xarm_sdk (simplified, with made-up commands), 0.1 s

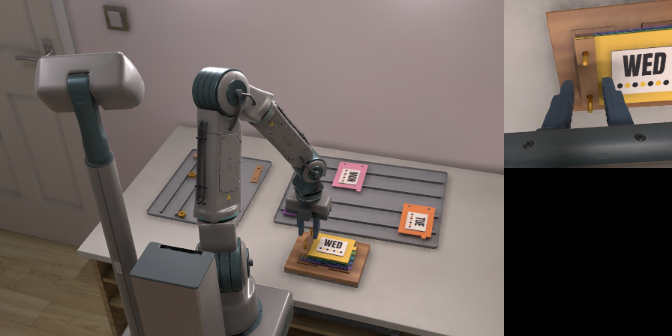R 376 -116 93, 0 2 -100, -5 -100 -2, 29. Base. Camera -898 -452 1285, 75 28 -59, 31 -95 -6
arm.set_servo_cartesian([376.1, -115.5, 92.8, -179.0, -0.2, -2.8])
arm.set_gripper_position(226)
base.move(0.0, 0.0, 0.0)

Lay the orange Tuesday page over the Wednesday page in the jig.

arm.set_servo_cartesian([377.2, -115.7, 89.7, -179.3, 4.8, -2.7])
